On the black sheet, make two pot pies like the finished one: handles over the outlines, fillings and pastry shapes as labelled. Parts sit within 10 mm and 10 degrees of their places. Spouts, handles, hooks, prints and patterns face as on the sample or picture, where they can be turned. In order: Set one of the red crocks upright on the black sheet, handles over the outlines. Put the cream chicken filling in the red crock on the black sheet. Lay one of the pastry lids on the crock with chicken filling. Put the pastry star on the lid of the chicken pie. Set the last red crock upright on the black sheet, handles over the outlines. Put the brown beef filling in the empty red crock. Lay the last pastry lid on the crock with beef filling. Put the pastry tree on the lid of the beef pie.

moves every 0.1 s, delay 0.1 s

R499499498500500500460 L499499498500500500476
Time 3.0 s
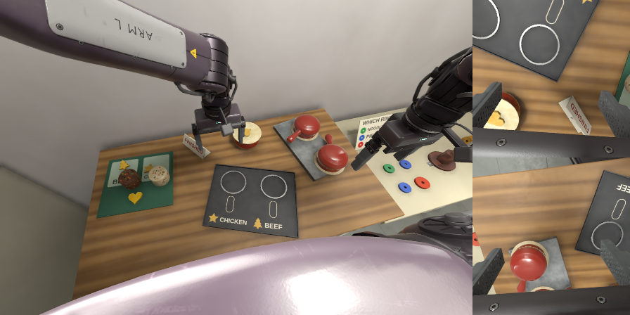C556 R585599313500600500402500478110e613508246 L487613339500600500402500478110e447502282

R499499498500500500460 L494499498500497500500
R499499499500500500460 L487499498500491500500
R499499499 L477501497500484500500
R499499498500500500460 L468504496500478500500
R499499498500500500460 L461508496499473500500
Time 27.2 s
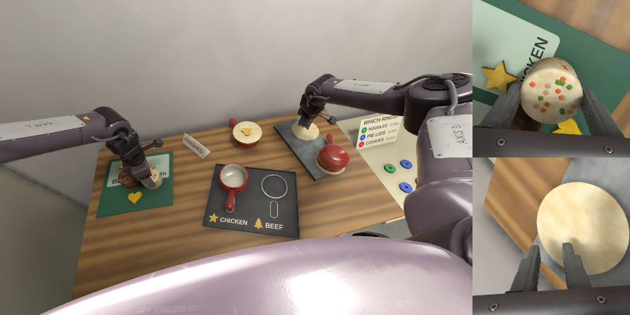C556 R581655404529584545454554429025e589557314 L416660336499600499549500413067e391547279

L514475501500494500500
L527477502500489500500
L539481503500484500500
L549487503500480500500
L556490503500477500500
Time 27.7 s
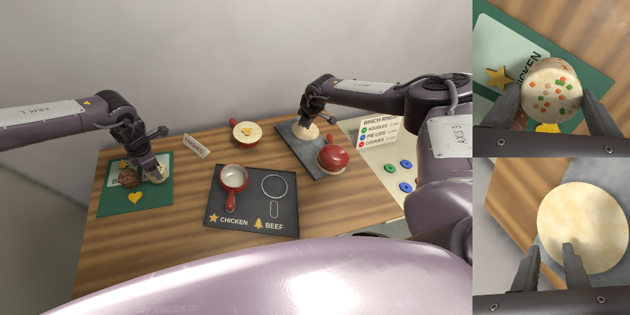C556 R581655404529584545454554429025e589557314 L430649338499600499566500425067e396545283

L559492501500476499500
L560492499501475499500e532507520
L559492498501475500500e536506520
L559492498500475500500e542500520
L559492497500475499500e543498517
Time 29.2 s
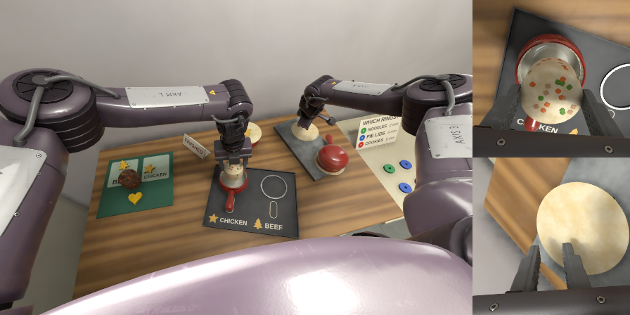C556 R581656404529584545454554429025e588557314 L496642335501600499599499511067e437546299

hold
hold
hold
L498499498
hold
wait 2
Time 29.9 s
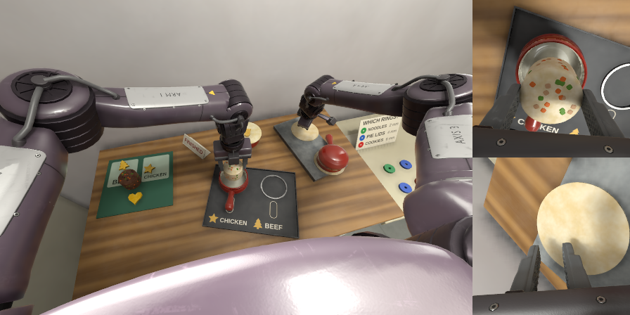C556 R581656404529584545454554429025e588557314 L496642335500600499599500511067e437546299

L500504498
L500511498
L499517498501500501500
L499521499
L499523499
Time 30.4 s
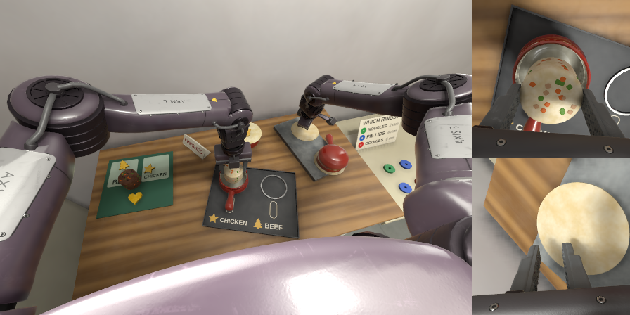C556 R581656404529584545454554429025e588557314 L496650335499600500599501511067e438550299

L499523498
L499520498
L500516498
L500511499
L499508498500500500510
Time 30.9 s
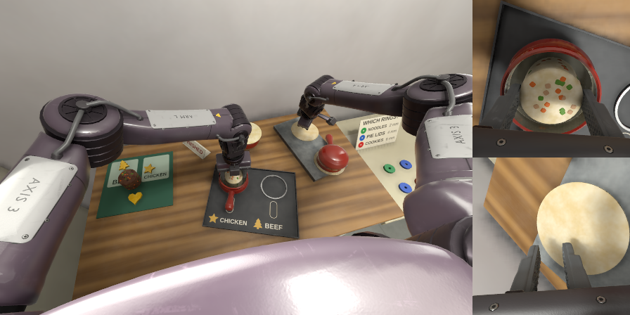C556 R581656404529584545454554429025e588557314 L496661335499600500599501511067e441557299

L499503499500500500505
hold
hold
hold
hold
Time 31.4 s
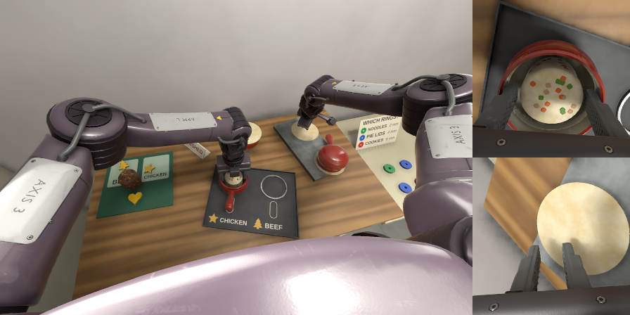C556 R581656404529584545454554429025e588557314 L496662335499600500599501511072e441557299

L499499498
hold
hold
R500503498 L499494498
R501508498 L499488498
R501512498 L498479499
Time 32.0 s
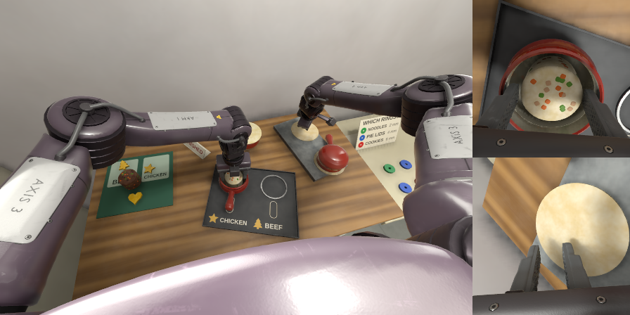C556 R581658404529584545454554429025e588558314 L496659335500600500599500510072e441556299

R500515498 L496472499500501500488
R499513497 L490470500499504499500
R496510496 L480473501498507497500
R492505495 L466482503497511495500
R487504492 L454492505496516494500
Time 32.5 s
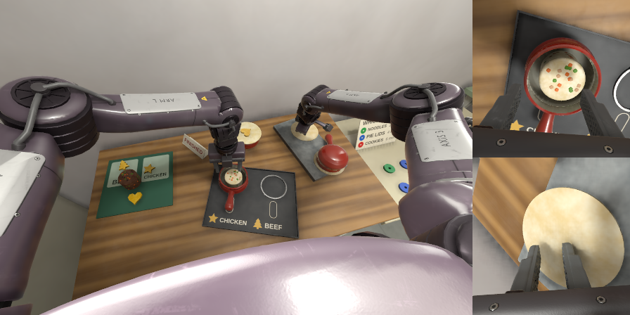C556 R579664404529584546454554430024e585562315 L488646337503600497600497500060e429547299

R482504489 L445502508496520493500e464493491
R478504486499500500500 L440509510497522493500e467495490
R477504485 L438512509498522494500e472498490
R477504485 L437512509500522495500
R479504486e489501505 L437511510502522497500
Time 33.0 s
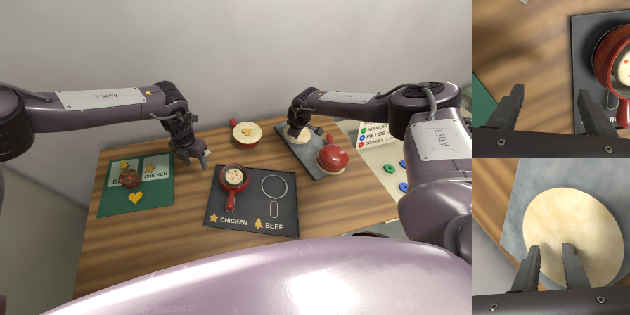C556 R569664398529584546454554430024e585562316 L456650342513599490591484461060e412544293

R482503488e489501505 L436512511504523499500e483506493
R486501490 L436512511506523502500e482512492
R491497492500500499500 L436512510506522503500e484516492
R493493490502500498500 L440510510506521505500e488516494
R492488486505500497500 L446510508507519506500e490511494
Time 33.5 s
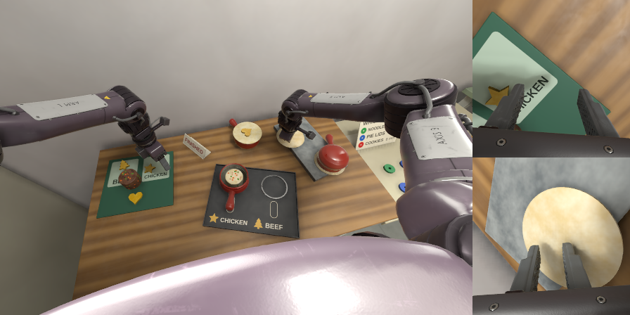C556 R561663393531583546455555430025e584561316 L422657348506600495568492427060e402550287

R490488478509500494500 L459507505506515505500e493509496
R486489472513500492500 L471503504504510504500e497511498
R484493469514500491500 L485501501e502506501
R484499470514500491500 Le504503503
R487505477511500493500 L501499500500501500500
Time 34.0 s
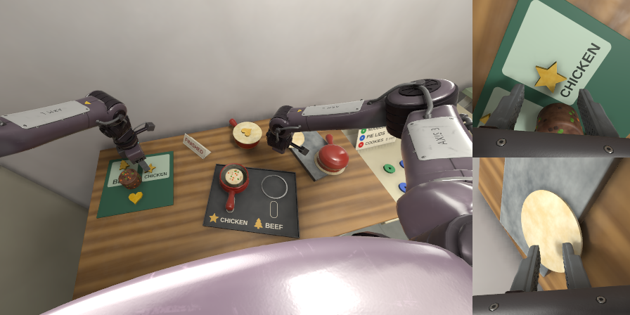C556 R554659379541566563464575445025e582563317 L408659351500600500555500417060e399552285

R491511484508500495500
R496515491
R499516496
R500513498
R500510498500500499500
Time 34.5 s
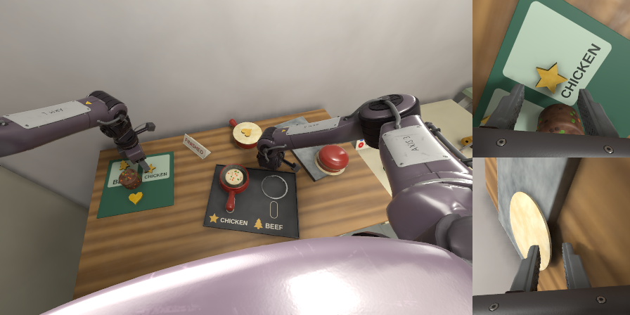C556 R552667375544559567468580450025e577570317 L408660351500600500555500416060e399553285

hold
R500501499
hold
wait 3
R501499499 L501499499
hold
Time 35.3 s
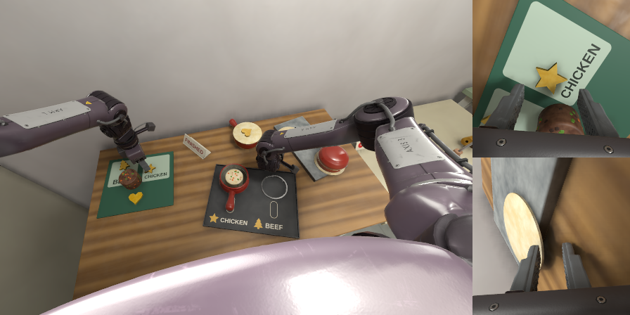C556 R552668375544559567468581450025e576571318 L408660351500600500555500416060e399553286

hold
hold
R502498500
R503498502
R504499505
R505499507501500501500
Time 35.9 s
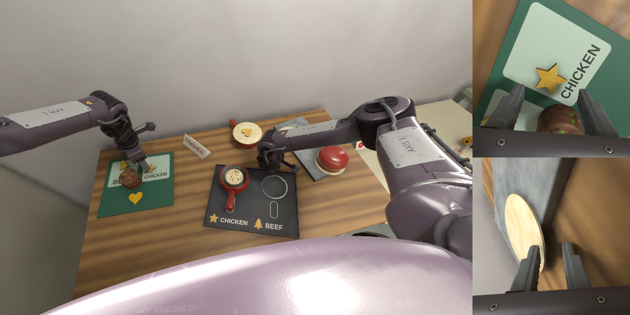C556 R553668376544559567468581450025e576571318 L408660351500600500555500416060e399553286

R506498508
R506498508
R504498506 L501499498
R503499503
R501499501
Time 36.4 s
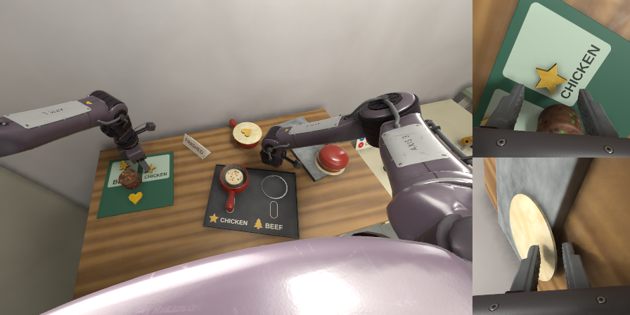C556 R555668380544559568468581451025e577569318 L408660351500600500555500416060e399553285

hold
hold
R500499499500500500475
hold
hold
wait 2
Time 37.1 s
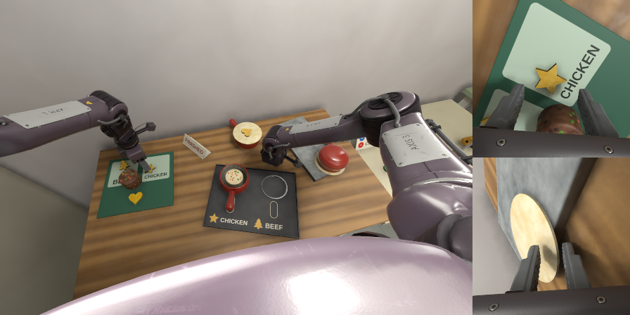C556 R555668381544559568468581451017e577569318 L408659351500600500555500416060e399552286

hold
hold
hold
hold
hold
R501495498501500499500
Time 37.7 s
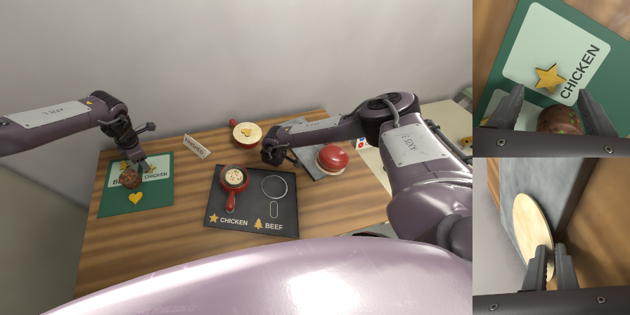C556 R556667381544558569468582452009e577569318 L408660351500600500555500416060e399553286

R501487499505500497500
R501478500508500495500e495500502
R501471499510500493500
R497464494509498493500
R492462486507495495500e519508491
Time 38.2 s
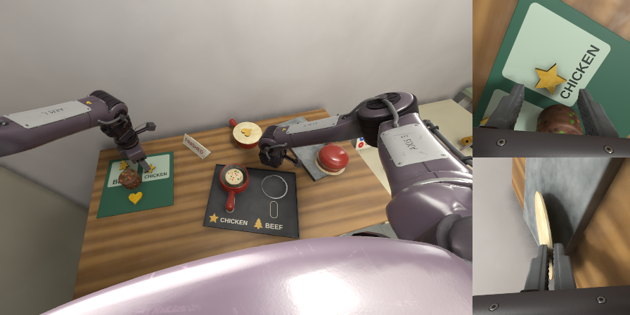C556 R556656381549543576477590464004e577570317 L408659351500600500555500416060e399552286

R483462477504490498500e531510483
R476466468501487500500e534510479
R469469461499485500500e531506480
R463473457498483500500e522501485
R459476455497482501500e512502490
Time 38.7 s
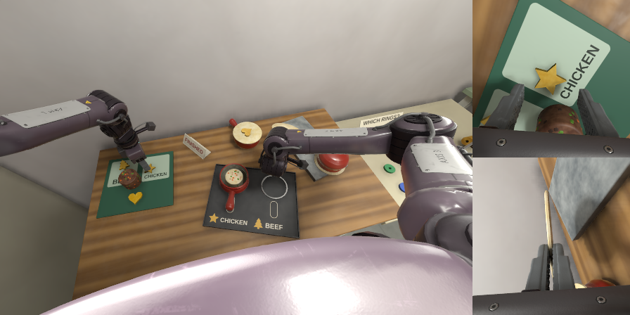C556 R543639366532540586487592462004e594575307 L408659351500600500555500416060e399552286

R456478456497482501500e506506493
R456479456497482501500e502509495
R457481456497482501500e498510497
R458488456497482500500
R458497458498483500500
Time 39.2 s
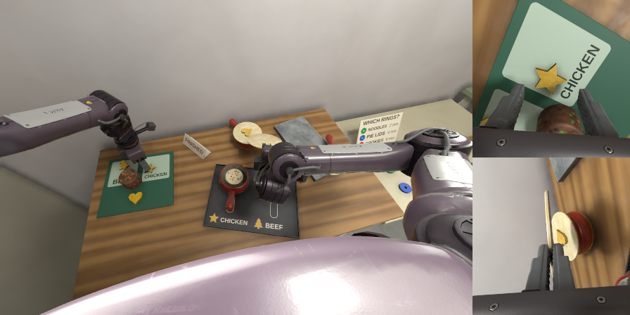C556 R520628343501546589499589454004e596580303 L408659351500600500555500416060e399552286

R459507463498484500500e471501520
R464514469497485500500e466492527
R473515477498488500500e467487524
R482513484498492500500e472487519
R492507491499496500500e483491511
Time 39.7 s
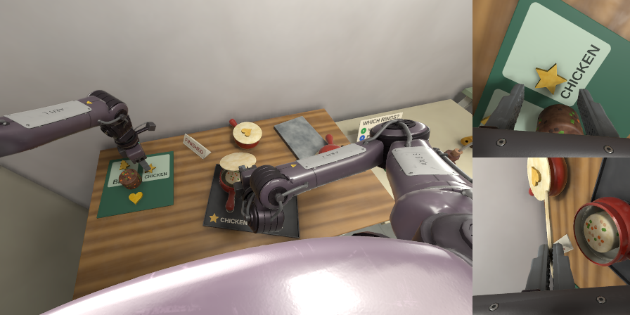C556 R502634327477550584512587452004e581578313 L409660351500600500555500416060e400552286

Re493495505
hold
hold
R500504499
R500509498501500500500
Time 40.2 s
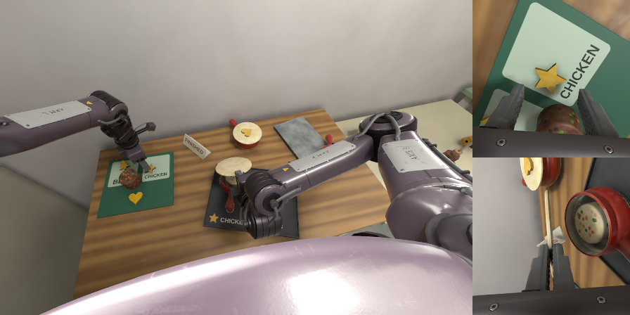C556 R500635326476551583513586451004e578577315 L408660351500600500555500416060e399553286

R500513497e483493509
R501517496501500500500e479490511
R502520495e478493509
R502521494
R502522493
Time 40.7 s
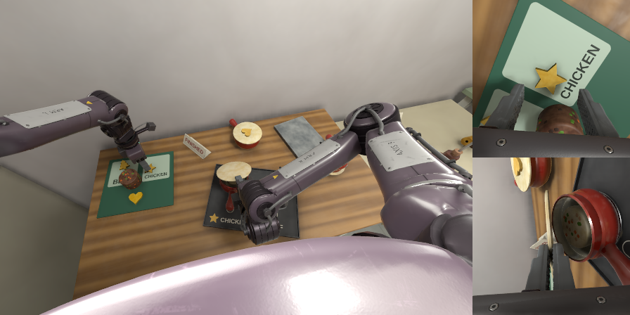C556 R501644324475548584513588454004e569575319 L409659351500600500555500416060e399552286

R502521493
R502519494498500499500
R502516496
R501512497
R501508497498500499517
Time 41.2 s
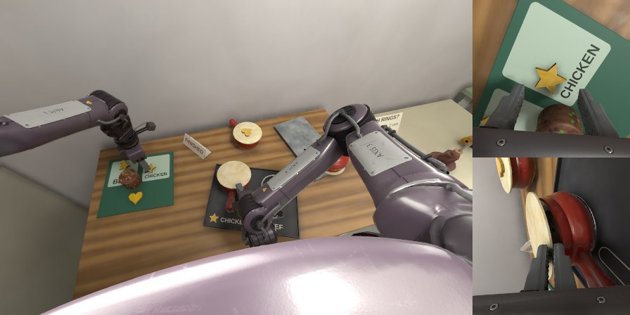C556 R501654323475548584513588454006e561577319 L408659351500600500555500416060e399553286

R501504498
R501501498499500500500
hold
hold
R500499499
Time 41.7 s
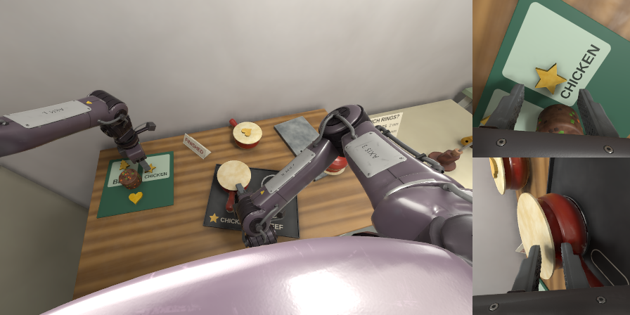C556 R501656322476549584514587453023e560578319 L409659351500600500555500416060e399552286

hold
hold
R501497495 L500504499
R503494491 L501510498500499500500
R505490487 L501516498
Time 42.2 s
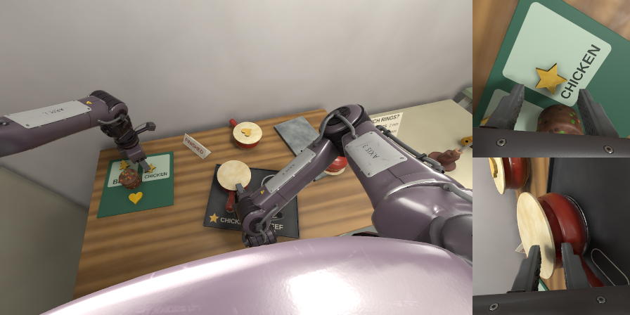C556 R502655321476549584514587453023e563579318 L408661351500600500555500416060e400554286

R505484484 L501518498
R506477487499500499500 L501518498
R507471494499499496524 L501516498
R507470510497497492500 L501512499
R507472526495496488500 L501508499501500501476
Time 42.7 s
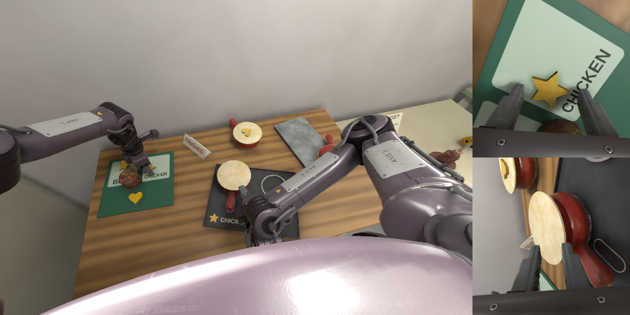C556 R505644316477552582518585451023e579579314 L408670351501600500555499417060e403560288

R508477543493495485500
R511483553492494482500
R517487554491492481500 L500499499
R525490551491492481500e523458497
R535493546491491483500e529468485
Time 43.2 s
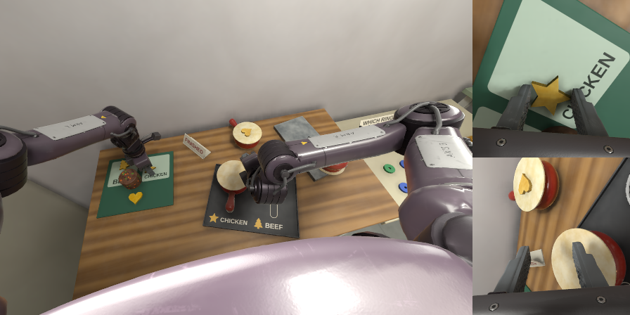C556 R512634342488569571549567444047e594562311 L408672351500600501556501417042e403561288

R544498540491490484500e530478479
R551499538492490485500e528484478
R554501537493490485500e521488480
R554501537494489486500
R554501536494489487500
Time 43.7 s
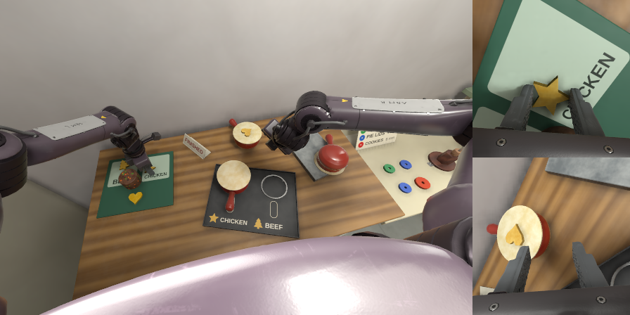C556 R538634365498581558575540447047e608553299 L408672351500600500556501417041e403561288

R554502535494489488500
R554503533495489488500
R555507525495489489500
R556511515496489490500
R557517504497488491500
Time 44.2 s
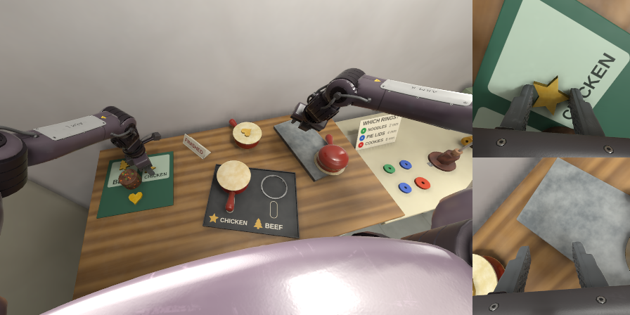C556 R568637382505587549591517461047e613552293 L408672351500600501555501417041e402561287

R558521495497488492500
R554521490498489493500
R548520489498491493500
R537516491499493495500
R525511493499495497500
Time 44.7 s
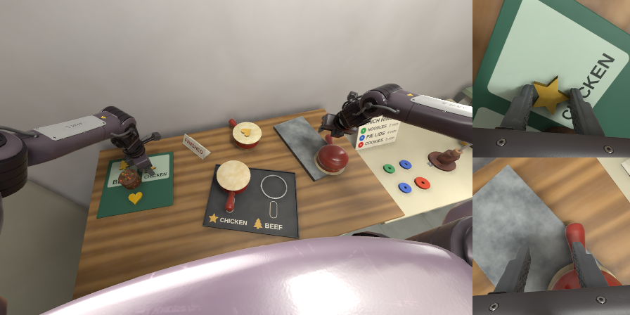C556 R597648380508588546598502479047e618554284 L408672351500600500556501417041e402561288

R512504496500497498500
R502500498
hold
hold
R499499499
hold
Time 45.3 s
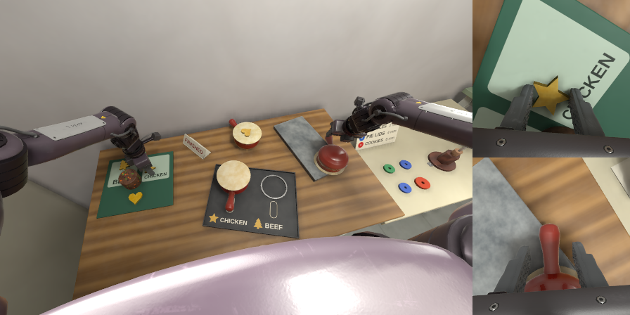C556 R602651379508588546599500483047e619554283 L408672351500600500556501417041e402561287

R498499499 L499499498
hold
hold
hold
L500493498
L502486498
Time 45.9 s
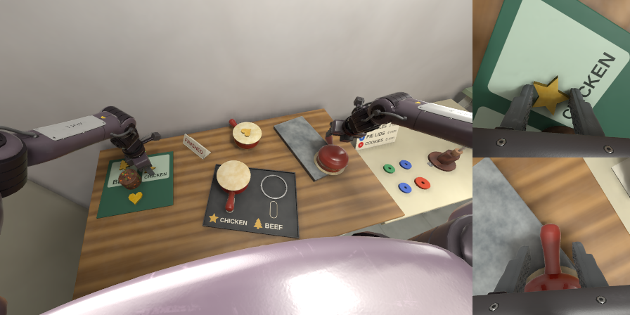C556 R602651379508588546599500483047e619555283 L408671351500600500555501417041e402560287

L511480497
L523478495
L536479491500501499500
L548482490
L556485489499502500500
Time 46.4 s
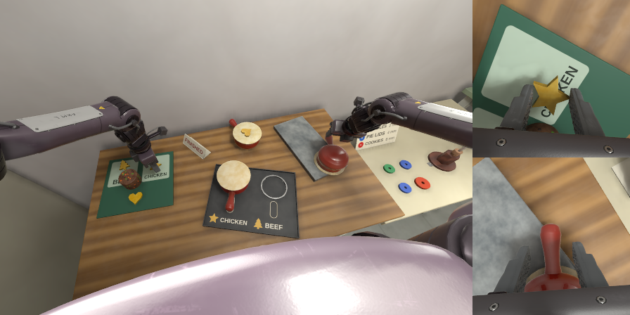C556 R602651379508588546599500483047e619555283 L424661348500600501555501416041e400553287

L561487488499502500500
L562488488500502500500
L561487488
L561487487500502499500
L561488487500502499500
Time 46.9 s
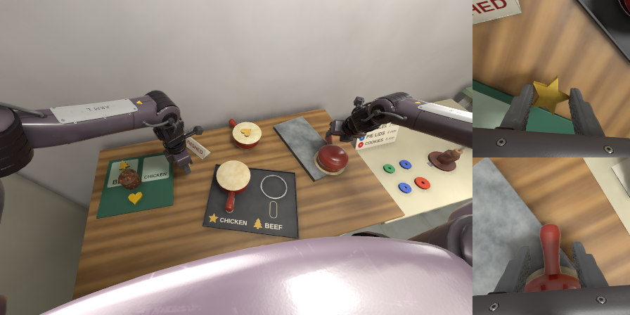C556 R601651379508588546599500483047e619555283 L457654342500600500552500414041e411551293

L561488487500502500500
L560488488500502500500
L557489489
L550490489500501499500
L538492491500501499500
